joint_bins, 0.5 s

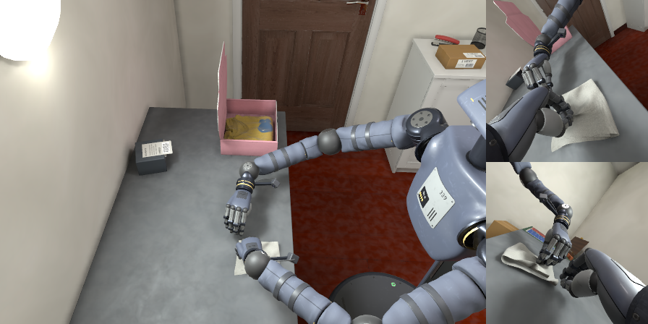R joints 50 30 -57 54 141 -58 -97, 632 -96 837, 16 65 -74, 18 72 67, 0, tips 14 42 124, 21 52 126, 4 50 125, -12 51 122, -28 53 110. L joints 69 22 -84 69 105 -49 -51, 589 -1 816, 2 -10 -99, -13 99 -10, 0, tips 16 -45 121, 21 -57 125, 4 -56 123, -13 -54 122, -28 -56 109. Torso joints 664. Base. Camera 643 631 1879, -2 -71 -70, -100 2 1

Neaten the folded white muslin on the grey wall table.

128 128 128 128 128 128 128 0 128 128 128 128 128 128 128 128 128 128 128 128 128 128 128 130 129 128 130 128 127 130 0 128 127 128 128 129 128 128 129 128 128 129 128 128 129 128 128 128 128 128
